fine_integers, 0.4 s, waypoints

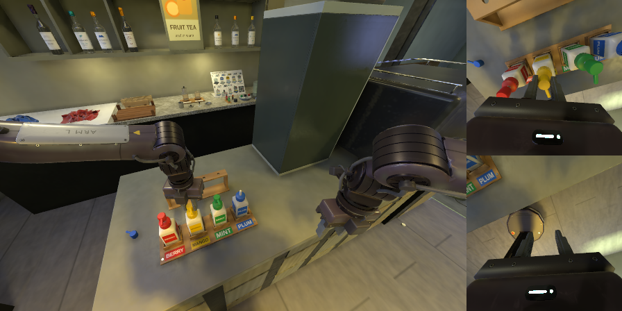R 341 -263 222, 0 0 -100, 8 -100 0, 44. L 450 148 171, 0 -1 -100, -2 -100 1, 24. Base. Camera 141 -1 645, 78 0 -63, 0 -100 0
34061,-26297,22172,-31364,-1333,-7,4424,44978,14773,17148,31321,-391,46,2438,0,0,0

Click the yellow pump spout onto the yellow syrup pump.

34060,-26279,22147,-31379,-1337,-1,4424,44928,14780,16886,31414,-529,12,4438,1,4,-2
